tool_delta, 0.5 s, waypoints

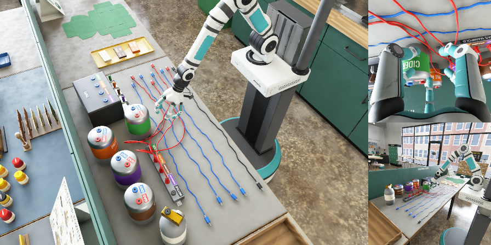R -97 1114 974, -41 88 -23, -49 -42 -77, 74, tips 0 -45 146, 43 -14 146, 26 36 147, -26 37 147, -43 -14 146. Base. Camera 1285, 0 78 63, 100 0 0

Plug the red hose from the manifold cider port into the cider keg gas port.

R318411490530510465501t500500500i500500500m501500500r499500500l500500500 B500500500
